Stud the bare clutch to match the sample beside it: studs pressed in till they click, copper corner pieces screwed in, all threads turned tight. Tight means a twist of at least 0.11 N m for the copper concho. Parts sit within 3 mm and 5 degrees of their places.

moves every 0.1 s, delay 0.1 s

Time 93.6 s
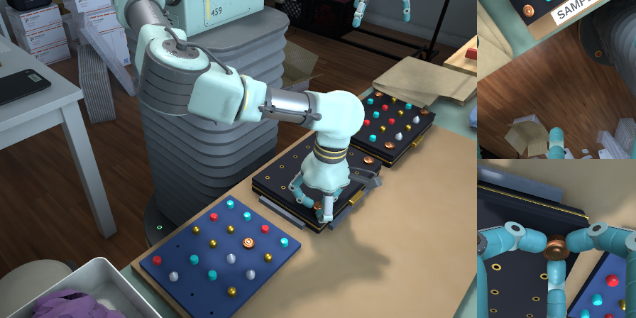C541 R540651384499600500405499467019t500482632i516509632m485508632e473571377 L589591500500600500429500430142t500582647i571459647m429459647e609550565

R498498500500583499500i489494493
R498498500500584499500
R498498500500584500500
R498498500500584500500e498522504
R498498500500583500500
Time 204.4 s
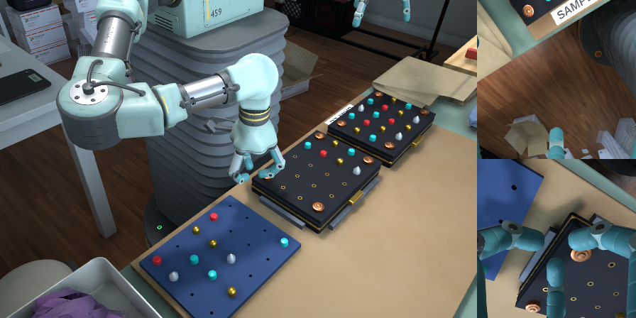C541 R503644399500600501570499571025t500479633i518510633m482510632e434582375 L589591500500600500429500430142t500582647i571459647m429459647e609550565

R451499454
R455500457
R460504463
R466508468
R473512475
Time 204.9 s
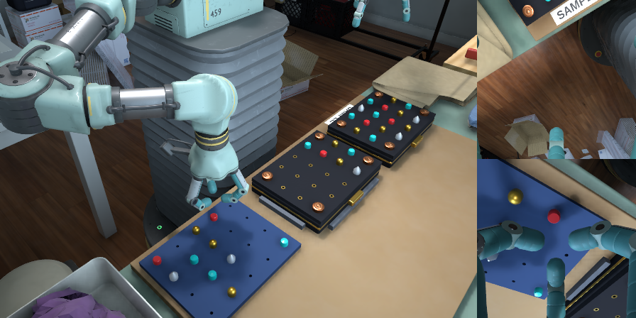C541 R484645383500600501570499571025t500479633i518510633m482510632e413577379 L589591500500600500429500430142t500582647i571459647m429459647e609550565

R479515481
R485515487
R490513492e495500502
R494508496e500498500
Re502498499
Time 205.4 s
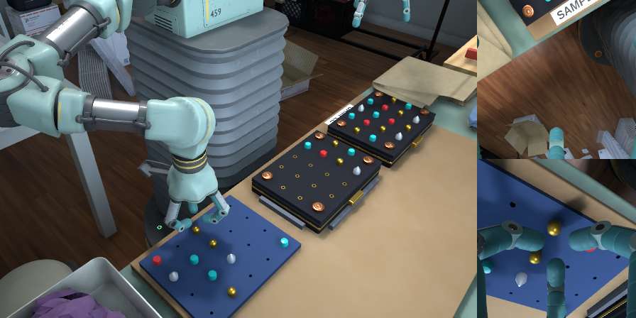C541 R477650376500600501570499571025t500479633i518510633m482510632e408577381 L589591500500600500429500430142t500582647i571459647m429459647e609550565

R499501500
hold
hold
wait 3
R501499502
hold
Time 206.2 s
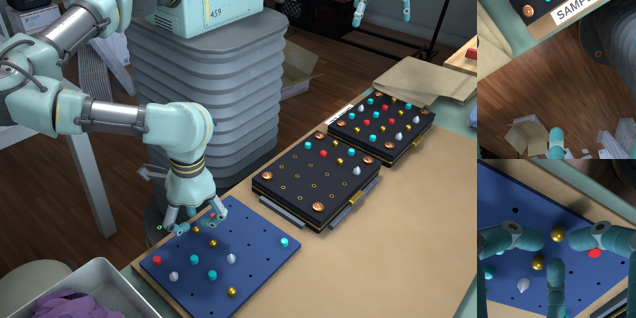C541 R477651376500600500570500571025t500479633i518510633m482510632e408577381 L589591500500600500429500430142t500582647i571459647m429459647e609550565

hold
hold
hold
R499506501
R499514501
R499518501
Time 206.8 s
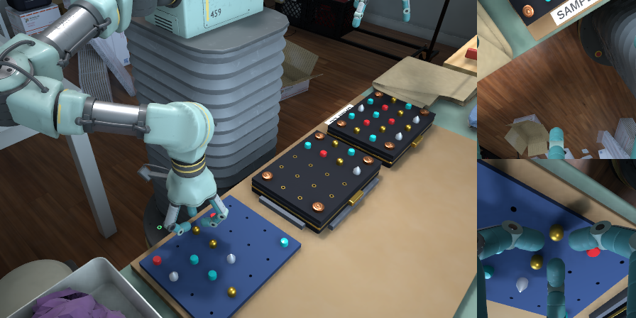C541 R477652376500600500570500571025t500479633i518510633m482510632e408577381 L589591500500600500429500430142t500582647i571459647m429459647e609550565

R500516500
R500512501
R500508501t500505500i496498500m503499501
R499505501i495497500m504498501
R499503501t500505500m504498500
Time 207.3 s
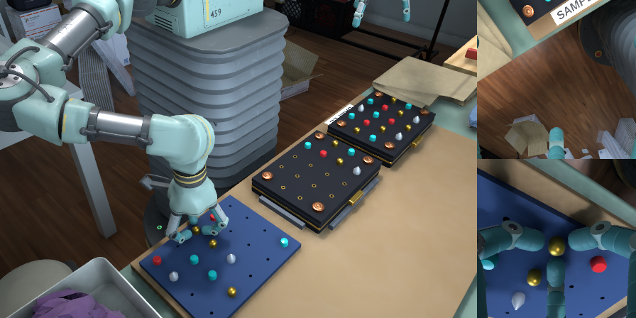C541 R477658376500600501570500571022t500482633i517510633m483509633e409580381 L589591500500600500429500430142t500582647i571459647m429459647e609550565

R499502500t500504500i495497500m505497500
Rt500504500i495497500m505497500
Rt500504500
Rt500500499i498499499m502499499
Rt500502497i496498496m504498496
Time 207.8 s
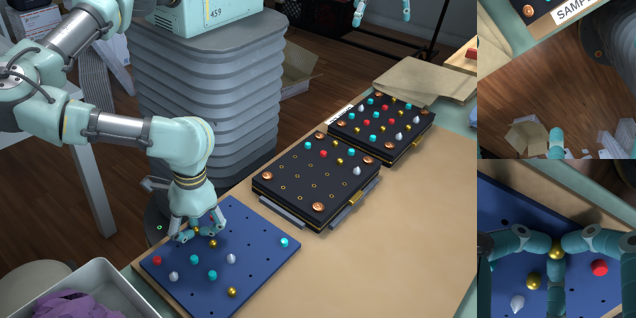C541 R477659376500600500570500571011t500486633i512506633m488507633e409580381 L589591500500600500429500430142t500582647i571459647m429459647e609550565

Rt500504496i493496494m507496494
R499501501
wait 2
R499497501
R499495501i494497496
R499490501
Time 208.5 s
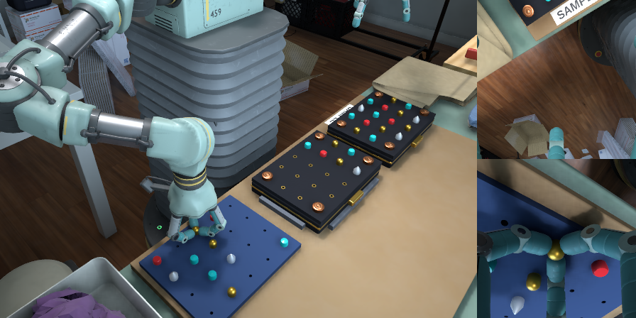C541 R477659376500600500570500571010t500486632i511506632m488506632e409580381 L589591500500600500429500430142t500582647i571459647m429459647e609550565

R500484500
R501476501
R504468502
R516463507
R530462512
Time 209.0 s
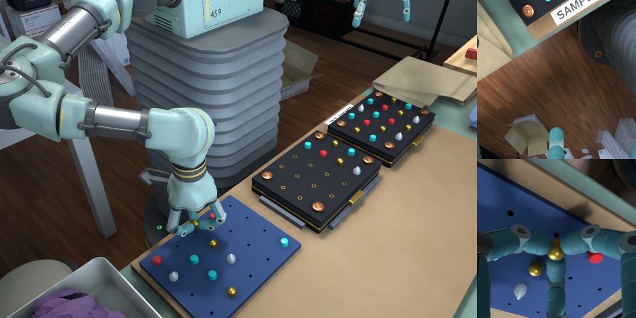C541 R478651376500600500570500571010t500486632i511506632m488506632e409577380 L589591500500600500429500430142t500582647i571459647m429459647e609550565

R546471518
R557482522
R563492524
R565496525
R565498525
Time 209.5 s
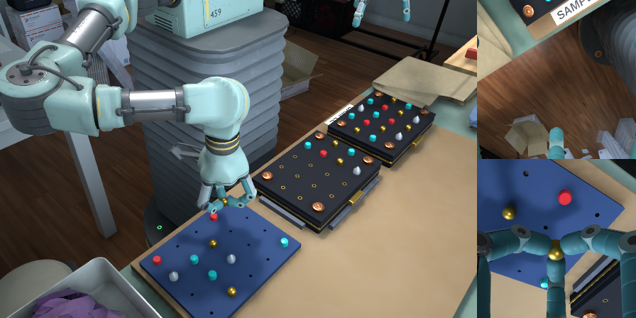C541 R497643382500600500570500571010t500486632i511506632m488506632e430579375 L589591500500600500429500430142t500582647i571459647m429459647e609550565

R565498525
R565499525
R565498525
R565499525
R565499525
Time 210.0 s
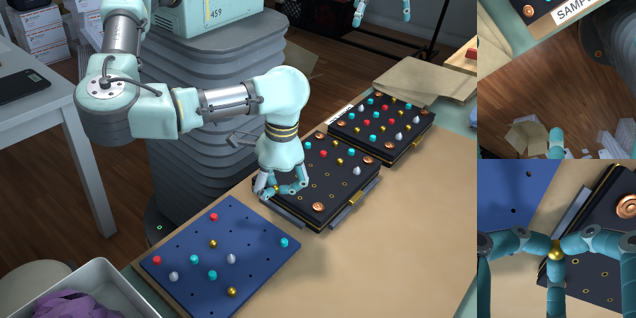C541 R523643391500600501570500571010t500486632i511506632m488506632e457582375 L589591500500600500429500430142t500582647i571459647m429459647e609550565

R561499524
R556498522
R549499519
R543500517
R536501514
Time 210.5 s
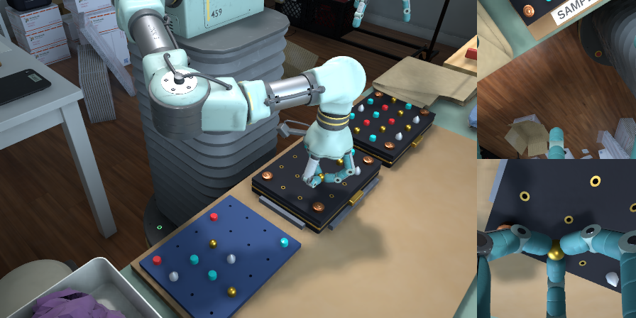C541 R547643399500600500570500571010t500486632i511506632m488506632e480583381 L589591500500600500429500430142t500582647i571459647m429459647e609550565

R530501512
R523502509
R517502507
R510502504
hold
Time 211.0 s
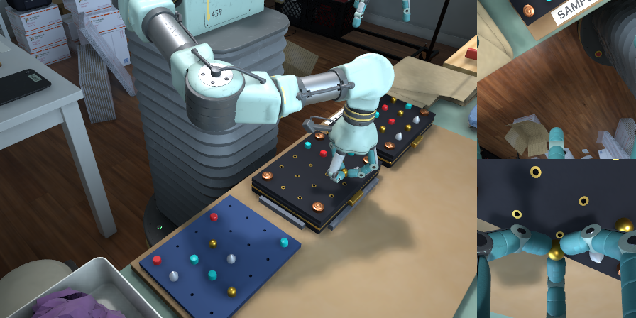C541 R558644402500600500570500571010t500486632i511506632m488506632e489583386 L589591500500600500429500430142t500582647i571459647m429459647e609550565

hold
hold
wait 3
R497498500
hold
hold
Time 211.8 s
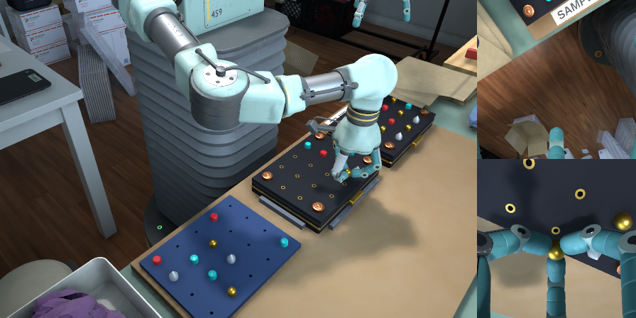C541 R558644403500600500570500571010t500486632i511506632m488506632e490583386 L589591500500600500429500430142t500582647i571459647m429459647e609550565

hold
hold
R499505500
R498512500
R498516500
R498515500
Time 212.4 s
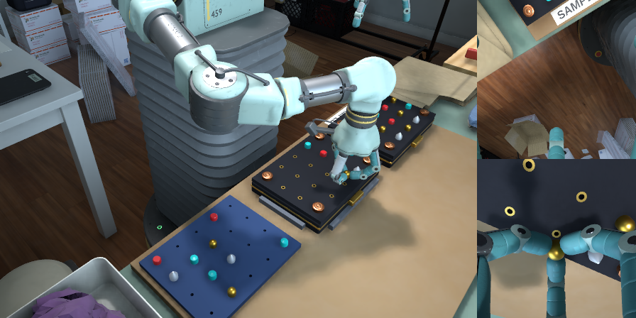C541 R558647403500600500570500571010t500486632i511506632m488506632e489585387 L589591500500600500429500430142t500582647i571459647m429459647e609550565

R499511500
R499508500
hold
hold
hold
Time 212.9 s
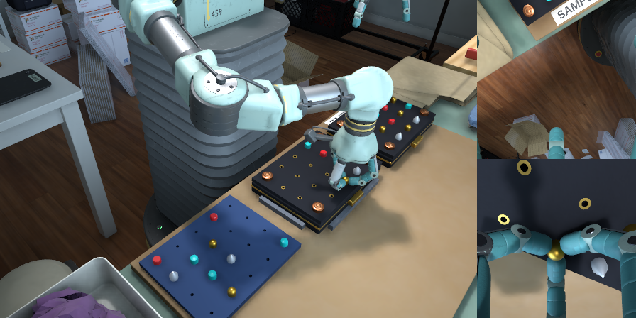C541 R558651403500600500570500571010t500486632i511506632m488506632e489587387 L589591500500600500429500430142t500582647i571459647m429459647e609550565

hold
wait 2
Rt500502499i497498498m503498498
Rt500499500i499500500m501500500
Rt500498500i501501500m499501500
Rt500497500i503501500m498501500
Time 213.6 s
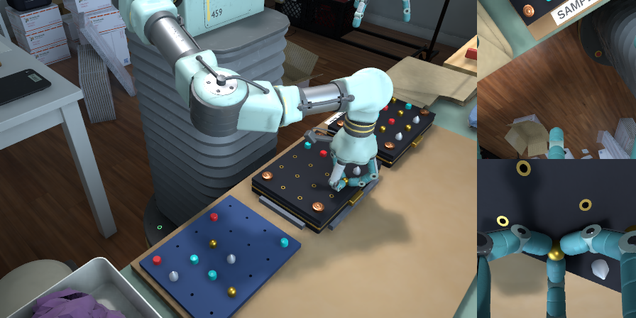C541 R558651403500600500570500571012t500486632i511507632m487507632e489587387 L589591500500600500429500430142t500582647i571459647m429459647e609550565

Ri503501500
hold
Rm499500500
hold
R499497500
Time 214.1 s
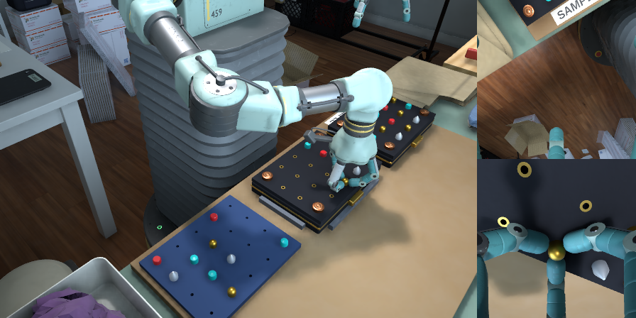C541 R558651403500600500570500571017t500483632i514508632m485508632e489587387 L589591500500600500429500430142t500582647i571459647m429459647e609550565

R499493500i501501500
R499492500t500504501i496498500m504498500
hold
R498496500t500504501m504498500
Rt500504500i496498500m501500500
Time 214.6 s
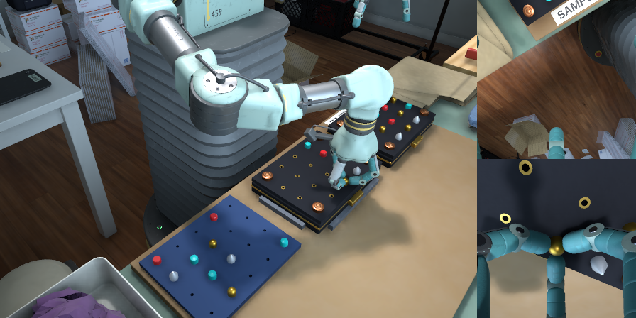C541 R558649403500600500570500571011t500487632i512506633m487507633e489586387 L589591500500600500429500430142t500582647i571459647m429459647e609550565

Rt500500499i499500500
Rt500503497i495498496m506497496
R499500500t500502498
R498503500t500503499i495497497
R498508500m506497496
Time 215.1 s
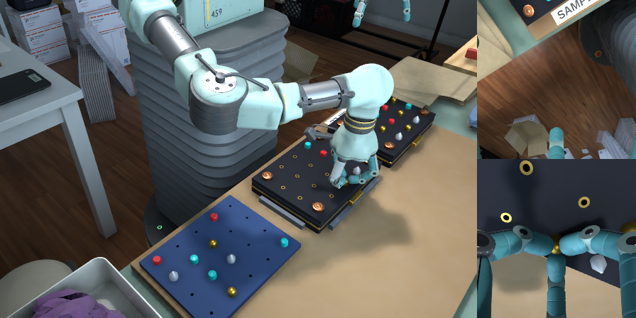C541 R558649403500600500570500571009t500488632i510506632m488507632e489586387 L589591500500600500429500430142t500582647i571459647m429459647e609550565

R496514501t500504498i494496497m507496496
R496517501t500505497i493496496
R496517501
Rm508495496
Rt500506498i492495496m509495496
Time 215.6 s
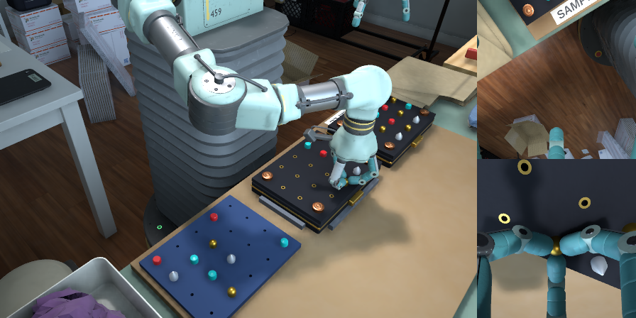C541 R558650403501600500570499571010t500488631i511506631m488507631e489587387 L589591500500600500429500430142t500582647i571459647m429459647e609550564

Ri491495495m510494495
Rt500507497i490494495
Rt500508497i490494494m511494494
R496509501t500504499i495497498m506497498
R497500500t500500501i499500500m501500500
R495491499t500498500i501501500m499500500
R491482498t500497500i503501500m498501500
R478478494t500495500i504502500m496502500
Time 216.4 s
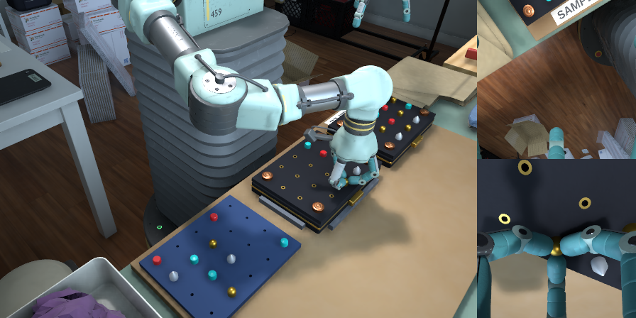C541 R558649402500600500570500571011t500487631i511507631m487508631e489586387 L589591500500600500429500430142t500582647i571459647m429459647e609550564

R461480490t500496500i505502500
R446487486t500496501i504502501m497502501
R437494484t500497501i503502501
R434498482m498501501
R433499482
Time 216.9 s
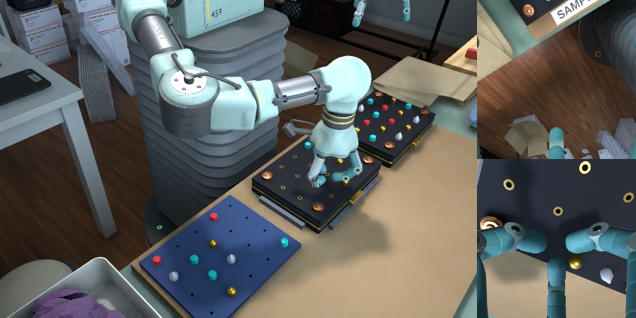C541 R541644398500600500570500571022t500481632i516509632m484510632e471584378 L589591500500600500429500430142t500582647i571459647m429459647e609550565

R433499482t500499501i501501501
R433499483m499500501
R433499483i501500501
R433498482
R435499483
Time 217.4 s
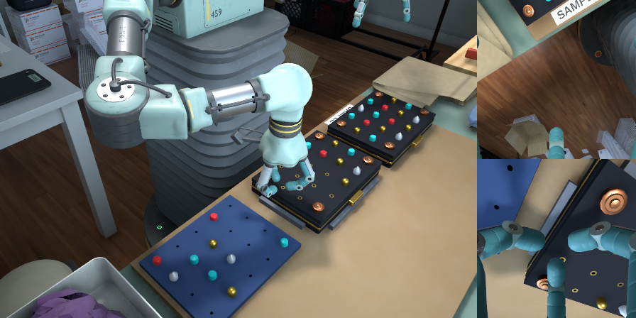C541 R515644392500600500570500571025t500480633i517510633m482510633e444582374 L589591500500600500429500430142t500582647i571459647m429459647e609550565

R439500484
R446502486
R453506488
R461511490
R469514492
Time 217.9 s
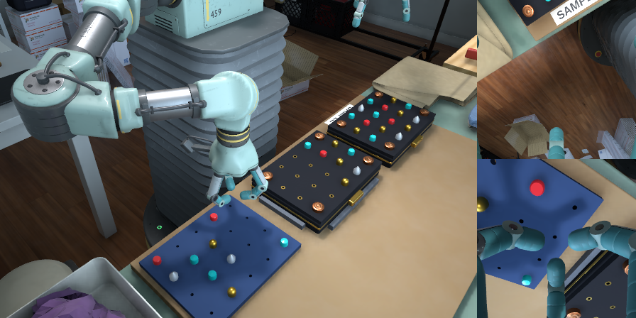C541 R493645387500600500570499571025t500480633i518510633m482510633e422580376 L589591500500600500429500430142t500582647i571459647m429459647e609550565

R477515494
R485514497e488499503
R491511498e495501502
Re499501501
R498502500
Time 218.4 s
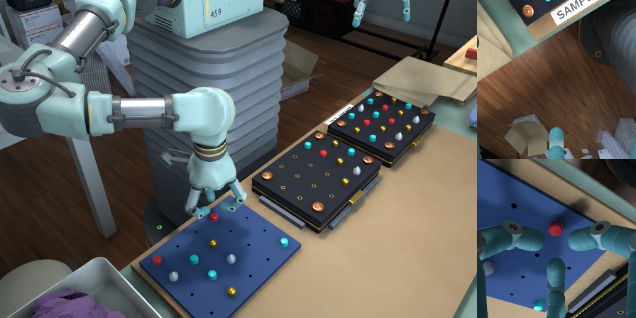C541 R486651385500600500570500571025t500480633i518510633m482510633e416580378 L589591500500600500429500430142t500582647i571459647m429459647e609550565

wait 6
R500499501
hold
hold
R500507501
R500515501
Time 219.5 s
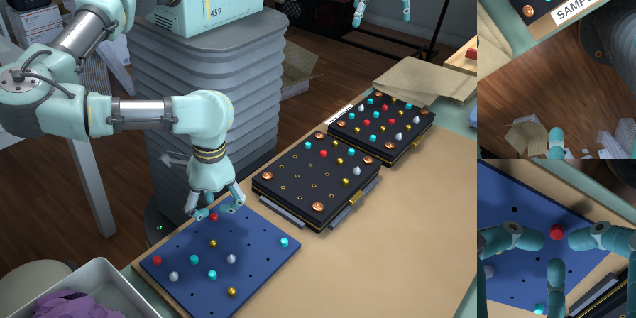C541 R486651385500600500570500571025t500480633i518510633m482510633e416581378 L589591500500600500429500430142t500582647i571459647m429459647e609550565

R500519501
R500517501
R500512501
R500508501t500505500i496498500m504498500
R499505501i495498500
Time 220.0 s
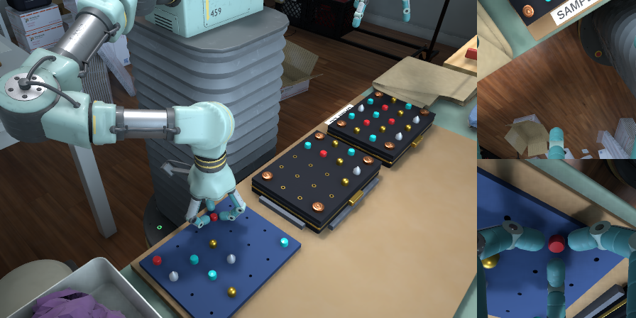C541 R486658385500600500570500571025t500480633i518510633m482510633e417584379 L589591500500600500429500430142t500582647i571459647m429459647e609550565

R499503501t500505500i495498500m505498500
Rt500504500i495497500m505498500
R499501500t500504500i496497500m504498500
Rt500499500i500499500m501500500
Rt500501498i497498497m503498497
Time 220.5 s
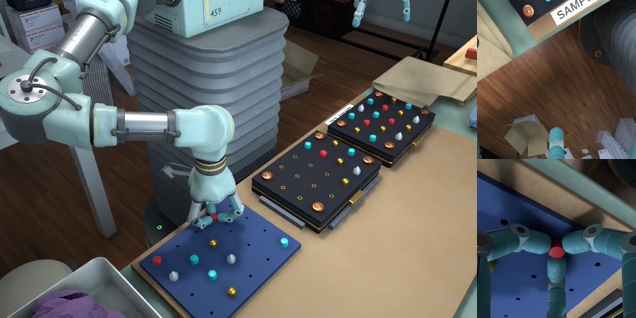C541 R486659385500600500570500571013t500486633i512507633m487508633e417584379 L589591500500600500429500430142t500582647i571459647m429459647e609550565

Rt500503497i495497496m505497496
Rt500505497i493496495m507496495
hold
R499500501
Rt500503498i494497497m505497497
R499497501t500502499i495498498
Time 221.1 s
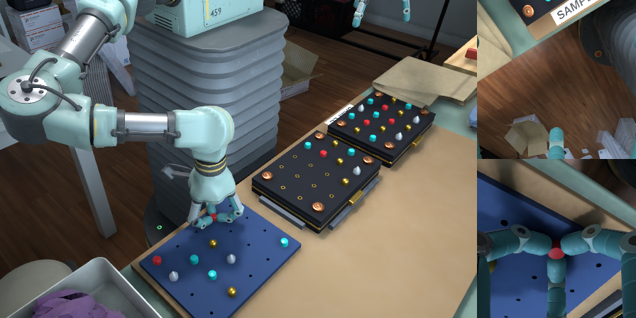C541 R486659385500600500570500571011t500486631i512506631m488507631e417584379 L589591500500600500429500430142t500582647i571459647m429459647e609550565

R499495501i496498498m504497498
R499490501t500502499
R500484501m503498498
R501475501t500502499i497499498
R505467503
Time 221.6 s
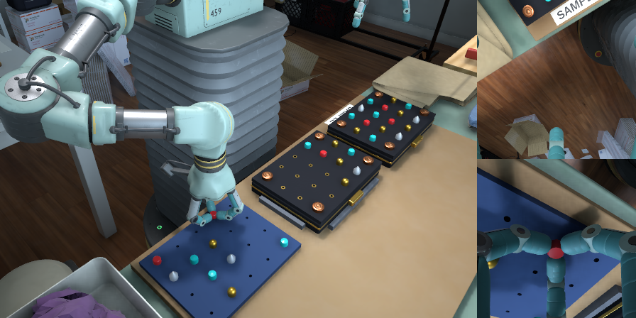C541 R486655385500600500570500571012t500486632i512507632m487507632e417583379 L589591500500600500429500430142t500582647i571459647m429459647e609550565

R518462509m503498498
R534462516t500501499e538490489
R551472523
R561483527
R566493530
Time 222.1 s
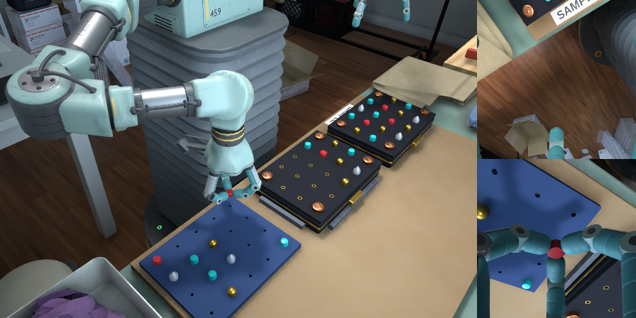C541 R499643390500600500570500571012t500485632i512507632m487507632e431580375 L589591500500600500429500430142t500582647i571459647m429459647e609550565

R568497531m503499499
R569498532
R568498532
R564498530
R559499528
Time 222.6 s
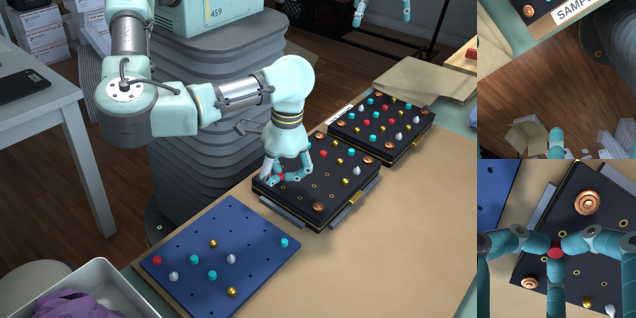C541 R527643401500600501570500571012t500485632i512507632m487507632e461583376 L589591500500600500429500430142t500582647i571459647m429459647e609550565

R552499524
R546500522
R539501518
R532501515
R524502511
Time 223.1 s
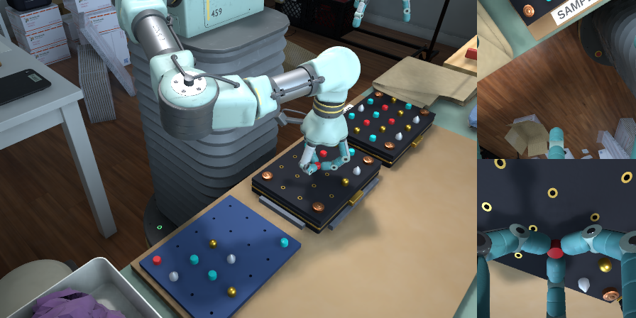C541 R546643409499600500570500571012t500485632i512507632m487507632e480584382 L589591500500600500429500430142t500582647i571459647m429459647e609550565

R517502508
R510502505i498499499m503498498
hold
hold
hold
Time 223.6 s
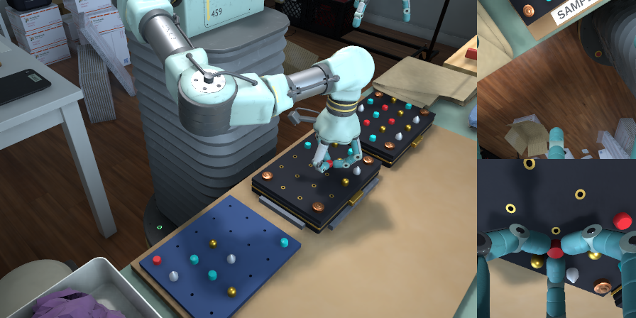C541 R550644411500600500570500571012t500485632i512507632m487507632e485585384 L589591500500600500429500430142t500582647i571459647m429459647e609550565

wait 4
R498498500
hold
hold
hold
R499506500t500502499i497498498m505498497
R499514500t500504498i495497497m507497496
R498518500i494496496m507496495
R498516500
